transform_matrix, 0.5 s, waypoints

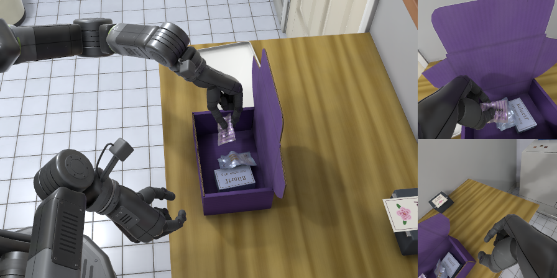R 473 -88 198, 50 57 -65, 51 -80 -31, 11, tips 16 28 124, 16 65 125, 6 43 73, -10 41 65, -21 40 59. L 585 164 121, 11 -45 -89, -97 -23 -1, 0, tips 15 -37 123, 16 -54 125, 7 -44 66, -10 -42 59, -22 -41 53. Base. Camera 521 -550 1013, 2 60 -80, 100 -3 0
right matrix: 0.697 0.514 0.500 0.473 0.182 -0.801 0.570 -0.088 0.694 -0.307 -0.652 0.198; gripper: 0.011; thumb: 0.016 0.028 0.124; index: 0.016 0.065 0.125; middle: 0.006 0.043 0.073; ring: -0.010 0.041 0.065; little: -0.021 0.040 0.059
left matrix: 0.199 -0.974 0.110 0.585 -0.865 -0.227 -0.448 0.164 0.461 -0.006 -0.887 0.121; gripper: 0.000; thumb: 0.015 -0.037 0.123; index: 0.016 -0.054 0.125; middle: 0.007 -0.044 0.066; ring: -0.010 -0.042 0.059; little: -0.022 -0.041 0.053
base: 0.000 0.000 0.000

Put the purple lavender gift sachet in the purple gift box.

right matrix: 0.697 0.515 0.499 0.472 0.182 -0.800 0.571 -0.088 0.693 -0.308 -0.652 0.198; gripper: 0.015; thumb: 0.015 0.025 0.125; index: 0.015 0.068 0.126; middle: 0.006 0.043 0.075; little: -0.021 0.040 0.060
left matrix: 0.199 -0.974 0.111 0.600 -0.864 -0.228 -0.449 0.139 0.463 -0.007 -0.886 0.053; thumb: 0.016 -0.040 0.122; index: 0.017 -0.053 0.124; middle: 0.007 -0.044 0.067; ring: -0.010 -0.041 0.060; little: -0.021 -0.040 0.055
